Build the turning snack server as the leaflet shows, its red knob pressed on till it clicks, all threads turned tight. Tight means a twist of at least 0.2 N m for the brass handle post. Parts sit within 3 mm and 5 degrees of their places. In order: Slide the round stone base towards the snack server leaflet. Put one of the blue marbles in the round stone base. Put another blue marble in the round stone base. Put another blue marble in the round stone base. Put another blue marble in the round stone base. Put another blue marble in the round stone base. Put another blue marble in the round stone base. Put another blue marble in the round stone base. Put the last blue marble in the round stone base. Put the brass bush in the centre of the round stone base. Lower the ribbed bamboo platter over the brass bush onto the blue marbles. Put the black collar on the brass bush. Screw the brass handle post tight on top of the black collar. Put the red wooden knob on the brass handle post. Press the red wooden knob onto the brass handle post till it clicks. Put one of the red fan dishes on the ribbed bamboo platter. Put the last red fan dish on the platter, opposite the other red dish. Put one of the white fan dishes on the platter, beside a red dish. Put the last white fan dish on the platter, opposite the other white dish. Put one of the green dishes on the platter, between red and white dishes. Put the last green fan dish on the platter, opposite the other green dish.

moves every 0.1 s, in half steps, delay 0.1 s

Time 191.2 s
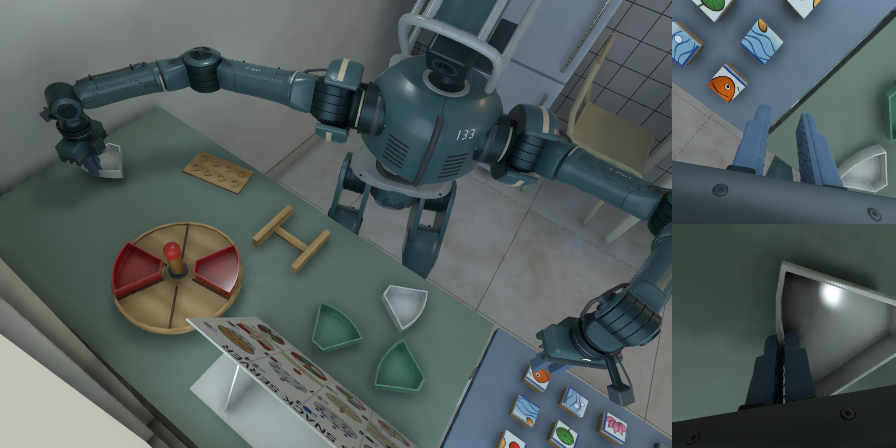C553 R379699424500600500522500597004e443645464 L621672308500600500400500508024e675620360

R547428404500506500500
R555448389500508500500
R560466380500508500500
R561476378499508498500
R563480377499508498500
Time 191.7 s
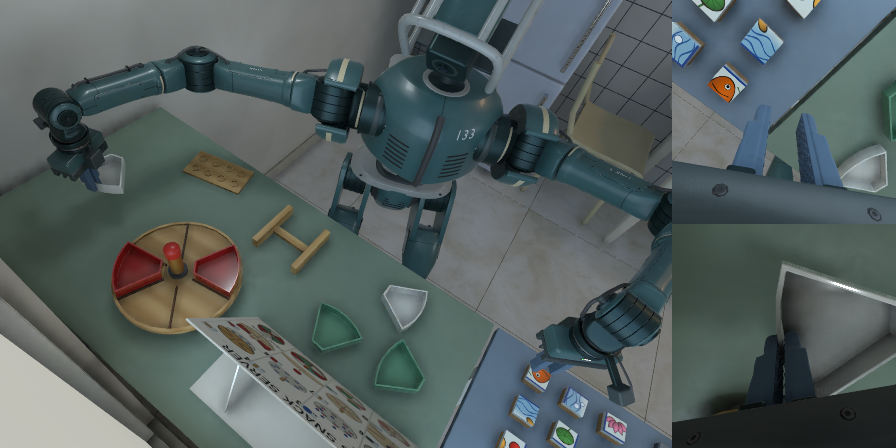C553 R394688394500600500529500596004e441640455 L621672308500600500400500508024e675620360

R563482377499508498500
R562482375500508500500e500462418
R560482377500508500500e505464414
R560480377498508501500e511466409
R563484377499508498500
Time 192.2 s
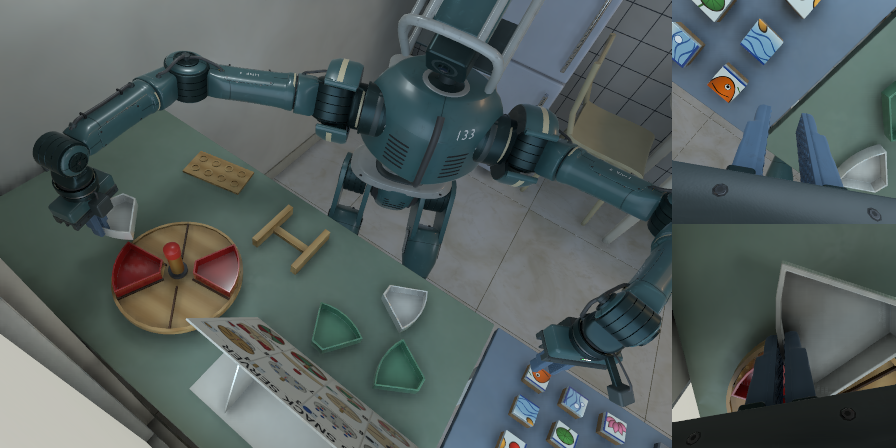C553 R409684365500600500536500593004e441631433 L621672308500600499400500508024e675620360

R561482378499508498500
R561484381500508500500
R562496388500508500500
R558512405500506500500
R541530446
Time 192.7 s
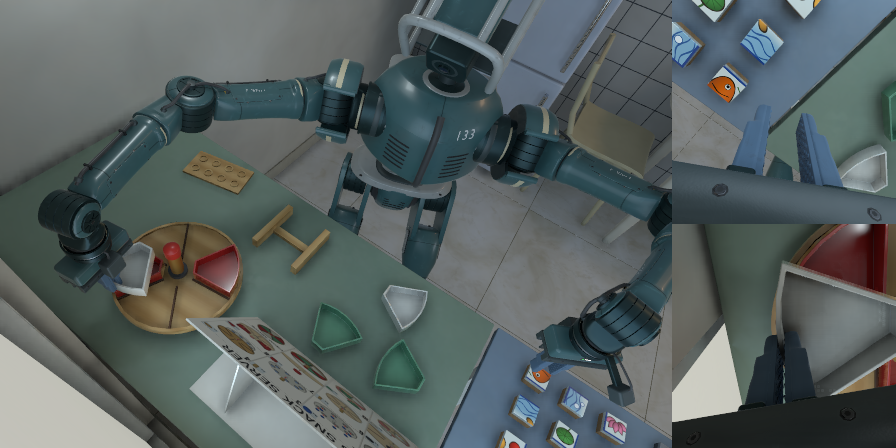C553 R426683333500600500543500591004e451628405 L621672307500600500400500508024e675620360

R519538486
R504526507e494502511
R500510506
hold
R500500500500500500500
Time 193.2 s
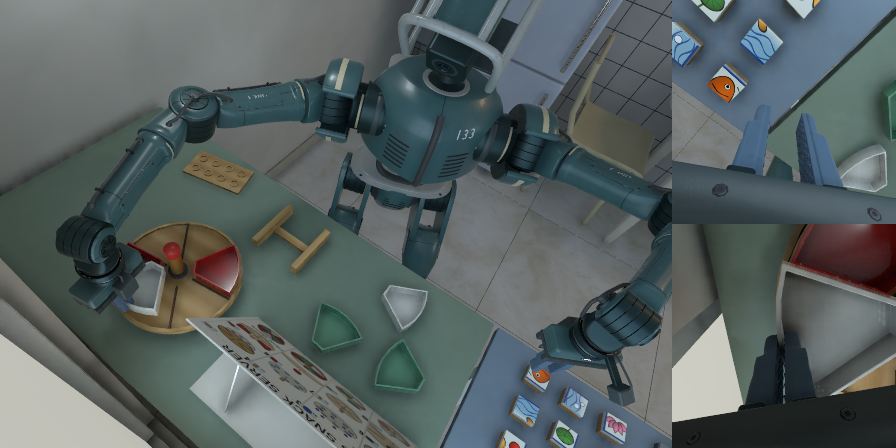C553 R427688333500600500543500590004e451629405 L621672308500600500400500508024e675619360

R501502502
R509512498
R518526493
R515538493
R507542496
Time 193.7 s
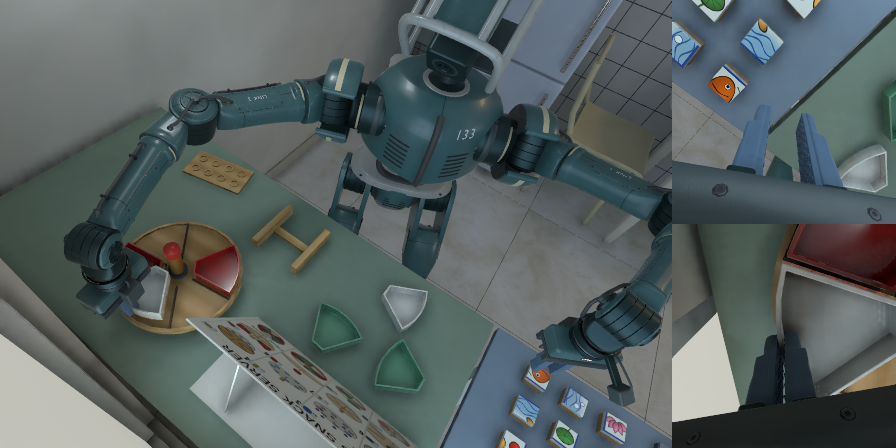C553 R430693332500600500543500590004e451631404 L621672308500600500400500508024e675619360

R503538500
R501532502500500500514
R501520502
R500506500
hold
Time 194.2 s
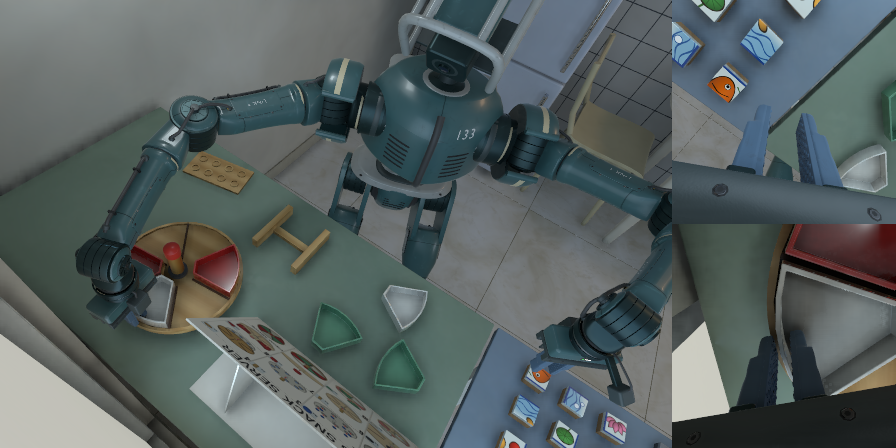C553 R430700332500600500543500590018e451634404 L621672308500600500400500508024e675619360

R500496500
R503474500
R513452502500498500500
R550446515500486500500
R590458528500474500506e479472550
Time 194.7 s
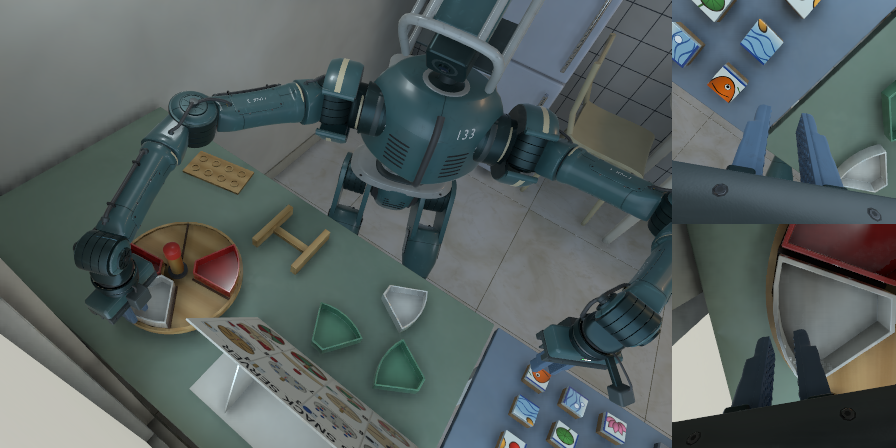C553 R435692333500600500539500592018e449631407 L621672308500600500400500508024e675619360

R616476537500468500500e481476548
R626492539500466500500e486486539
R629502542502466499500e491494523
R630504541502464499500e496496511
R631502538500464497500e502494499
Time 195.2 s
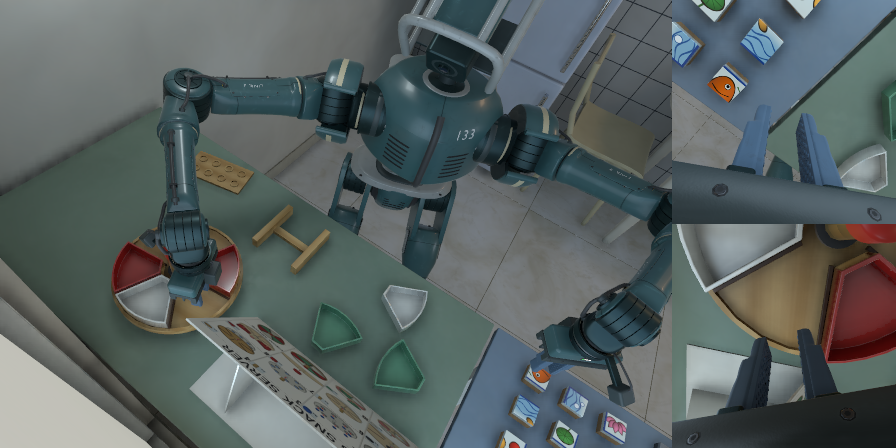C553 R467689344499600500509500600024e446627416 L621672308500600500400500508024e675620360

R632502534500464497500e508492482
R634502530502464499500e517490464
R636504526502464499500e525484452
R636504520502464499500
R635502516500464497500
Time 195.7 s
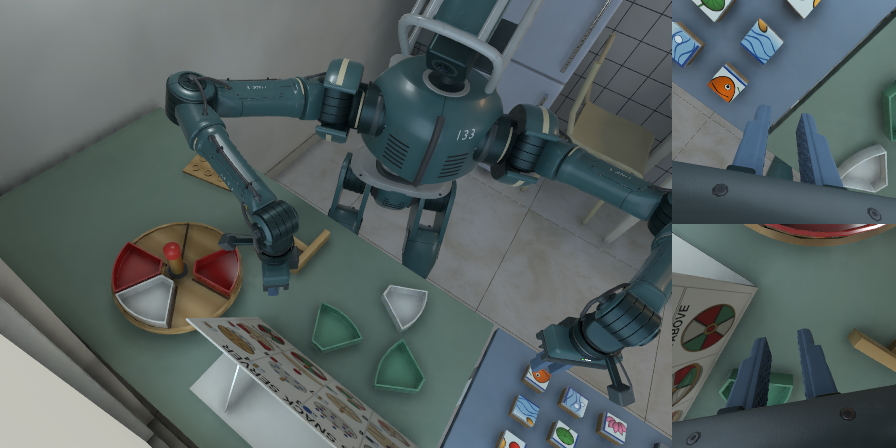C553 R505690351499600500473500596024e451624406 L621672308500600500400500508024e675620360

R637504511500464497500
R636504507500466500500e570486416
R638502500500466500500e583488412
R636500496500464497500e591490419
R634502493500466497500e599496425
